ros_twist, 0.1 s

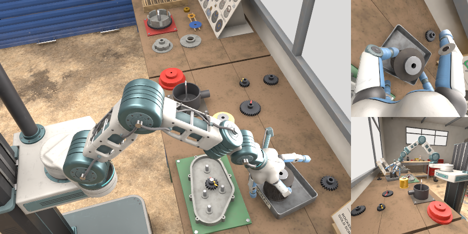R 693 -240 95, 54 3 -84, 6 -100 1, 76, tips 0 -47 157, 99 0 156, 0 48 157, -99 0 156. Camera 305 -727 1024, 12 66 -74, 96 -25 -7

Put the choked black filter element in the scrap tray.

twist: {linear: {x: -0.002, y: -0.004, z: -0.024}, angular: {x: 0.00, y: 0.00, z: 0.00}}
gripper: {position: 0.061}
thumb: {thumb_x: 0.000, thumb_y: -0.065, thumb_z: 0.020}
index: {index_x: 0.000, index_y: 0.000, index_z: 0.000}
middle: {middle_x: 0.000, middle_y: 0.100, middle_z: 0.035}
ring: {ring_x: -0.011, ring_y: 0.000, ring_z: -0.006}
